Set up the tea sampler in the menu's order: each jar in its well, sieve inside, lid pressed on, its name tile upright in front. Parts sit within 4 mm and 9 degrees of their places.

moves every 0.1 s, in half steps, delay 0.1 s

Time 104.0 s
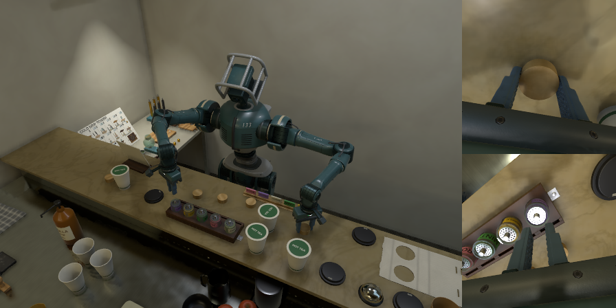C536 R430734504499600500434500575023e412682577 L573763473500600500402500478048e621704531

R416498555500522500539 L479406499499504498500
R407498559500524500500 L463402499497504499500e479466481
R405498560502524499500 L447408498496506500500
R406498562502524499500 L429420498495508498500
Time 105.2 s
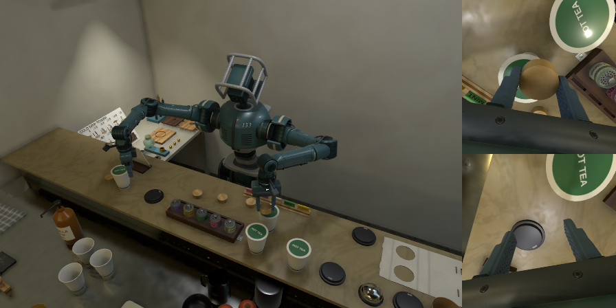C536 R373732540501600500477500597067e388684613 L526731472500599487400500498048e595685514

R408498561500524500500 L391502498489514501500
R408498561500524500500 L391504498489514501500
R407500559500522500500 L393508497492512502500
R409510558501522502500 L413526498494510501500
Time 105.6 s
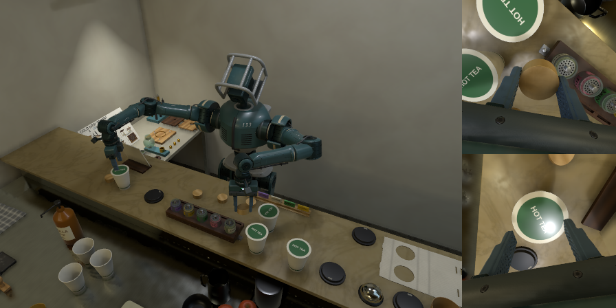C536 R353732553500600500494500600067e386686620 L503731472499598481400500508048e577681509

R412524557501522502500e496510505 L438546498494508501500
R426548549500520500500 L470548499
R441566539500516500500 L490538498
R459580526501510502500 L500520500
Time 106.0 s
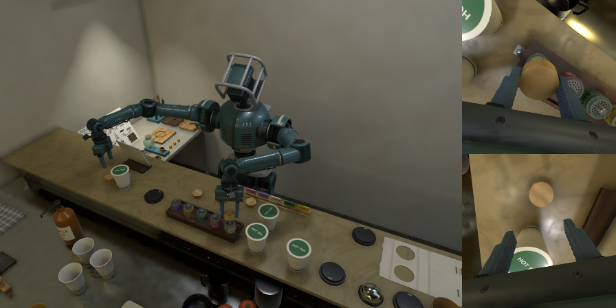C536 R336738564501600500509500600067e384689621 L492739472497597478401500513048e566683506

R475578513501506502500
R489562506
R497542504
R502520499
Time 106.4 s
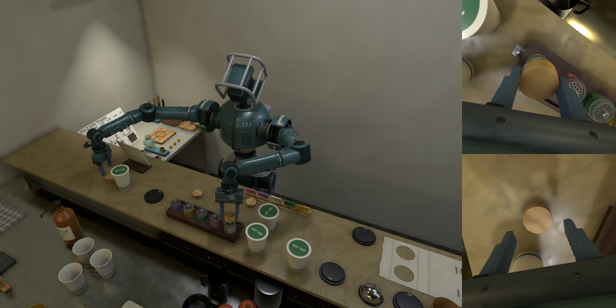C536 R332753567500600501513499599067e383696621 L492741472497597478401500513048e566685506

hold
hold
R500500500
L500502500
L501510502
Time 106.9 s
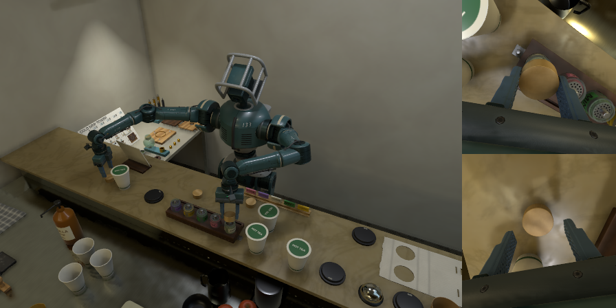C536 R332754567500600500513500599067e383697622 L492741472497597478401500513048e566685506

L500520504
L499522503
L500516500
L500508496
